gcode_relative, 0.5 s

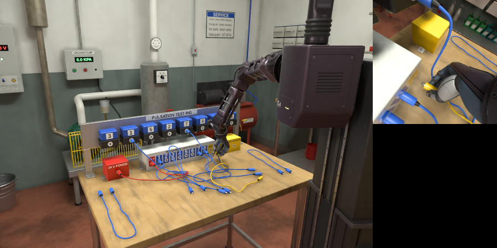R 227 -556 865, 45 -7 -89, -82 -44 -37, 9, tips 13 27 105, 19 48 106, 4 48 106, -11 43 102, -23 43 92. Base. Camera 436 759 1414, -4 -96 -28, -100 4 0

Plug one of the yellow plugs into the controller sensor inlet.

G91 G1 X9.9 Y-19.5 Z-1.1 A-1.5 B-0.6 C-0.2 S0.0
